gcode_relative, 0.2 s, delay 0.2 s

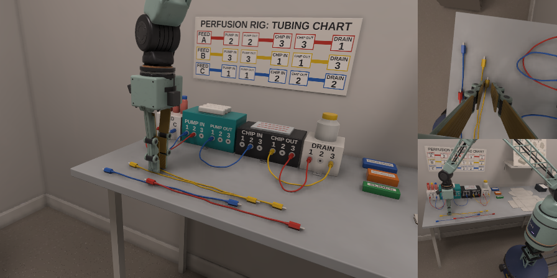R 795 -317 27, 0 1 -100, 0 -100 -1, 23. Base. Camera 358 259 343, 42 -85 -32, -89 -46 6

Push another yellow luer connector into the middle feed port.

G4 P0
